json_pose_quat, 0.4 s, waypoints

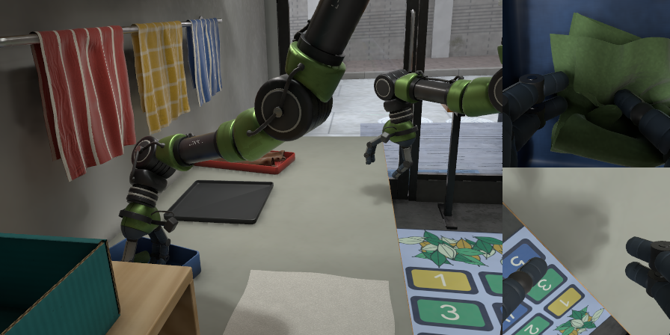R 359 -302 80, 37 0 -93, 93 1 37, 65, tips 0 -42 145, 12 41 147, -12 41 147. L 543 390 23, 0 0 -100, -25 97 0, 38, tips 0 32 145, 12 -23 146, -12 -23 147. Base. Camera -180 815 515, 65 -68 -33, -74 -67 -6
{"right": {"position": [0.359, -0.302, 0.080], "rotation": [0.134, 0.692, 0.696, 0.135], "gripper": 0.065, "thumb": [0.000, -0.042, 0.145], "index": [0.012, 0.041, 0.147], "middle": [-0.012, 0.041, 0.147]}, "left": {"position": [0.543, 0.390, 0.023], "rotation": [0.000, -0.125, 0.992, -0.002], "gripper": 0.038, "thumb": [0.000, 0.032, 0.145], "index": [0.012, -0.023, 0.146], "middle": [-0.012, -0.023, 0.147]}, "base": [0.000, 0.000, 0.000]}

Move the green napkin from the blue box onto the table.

{"right": {"gripper": 0.066}, "left": {"position": [0.543, 0.389, 0.023], "gripper": 0.012, "thumb": [0.000, 0.018, 0.142], "index": [0.012, -0.013, 0.144], "middle": [-0.012, -0.012, 0.144]}}
